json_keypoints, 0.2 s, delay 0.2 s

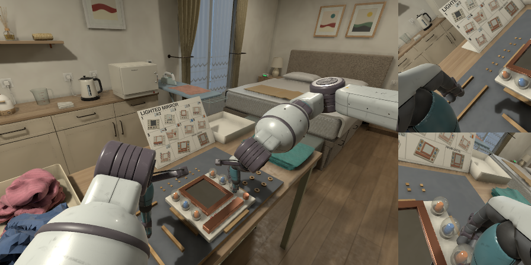R 615 -98 67, 3 -2 -100, 67 -74 3, 29, tips 21 32 153, 34 82 155, 9 82 153. L 647 278 173, 0 0 -100, -94 34 0, 119, tips 21 12 152, 30 -128 154, 6 -128 154. Base. Camera 259 440 599, 65 -62 -44, -68 -73 2
{"right": {"points": [611.7, -96.0, 187.0, 598.9, -80.0, 66.2, 632.0, -116.6, 67.9], "thumb": [21.4, 32.4, 153.1], "index": [34.0, 82.3, 154.6], "middle": [8.8, 82.1, 153.2]}, "left": {"points": [646.5, 277.6, 292.6, 581.4, 301.2, 172.4, 712.3, 254.4, 172.7], "thumb": [21.4, 12.0, 152.3], "index": [29.7, -127.7, 154.2], "middle": [5.9, -128.4, 154.5]}, "base": [0.0, 0.0, 0.000]}

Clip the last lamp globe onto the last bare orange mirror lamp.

{"right": {"points": [612.6, -96.9, 174.7, 604.1, -86.5, 54.3, 627.0, -111.9, 55.3], "thumb": [23.4, 57.2, 145.1], "index": [32.0, 69.2, 150.6], "middle": [8.5, 72.4, 149.8]}, "left": {"points": [647.8, 277.3, 291.5, 582.7, 301.0, 171.4, 713.5, 254.3, 171.6], "thumb": [22.0, 11.6, 152.3], "index": [29.7, -127.7, 154.0]}, "base": [-0.1, 0.0, 0.000]}
